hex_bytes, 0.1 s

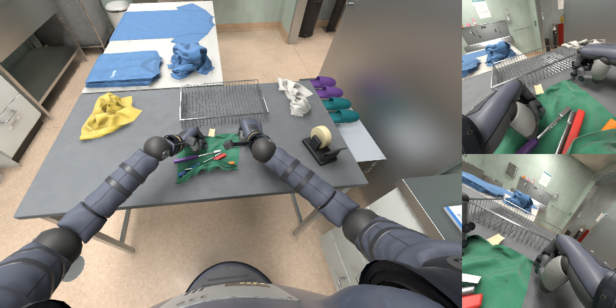R 38 582 514, -22 89 41, -2 -42 91, 0, tips 21 44 80, 17 48 124, 7 43 74, -10 40 67, -23 39 60. L -98 588 463, 48 87 13, -7 18 -98, 0, tips 21 -45 80, 18 -42 122, 6 -44 74, -10 -40 66, -22 -39 60. Base. Head -6 54. Camera 1438, 0 81 58, 100 0 0

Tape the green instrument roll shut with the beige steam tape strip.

800800800800800800FFF800800800800800800800800800800800800800800800800800800800800800FFF800800800800800800800800800800800800800800800800800800800800
